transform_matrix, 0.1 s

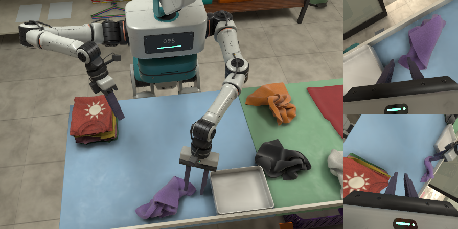R 430 -225 162, 37 25 -90, 80 40 44, 23. L 695 20 19, 35 -14 -93, -37 -93 0, 47. Base. Camera 1165 -114 1115, -60 7 -80, 13 99 -1
right matrix: -0.471 0.802 0.366 0.430 0.880 0.403 0.250 -0.225 0.053 0.440 -0.896 0.162; gripper: 0.023
left matrix: 0.861 -0.370 0.348 0.695 -0.342 -0.929 -0.141 0.020 0.376 0.003 -0.927 0.019; gripper: 0.047
base: 0.000 0.000 0.000

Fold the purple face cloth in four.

right matrix: -0.471 0.803 0.366 0.430 0.880 0.403 0.250 -0.225 0.053 0.440 -0.897 0.162
left matrix: 0.861 -0.370 0.348 0.695 -0.342 -0.929 -0.141 0.019 0.376 0.003 -0.927 0.017; gripper: 0.039
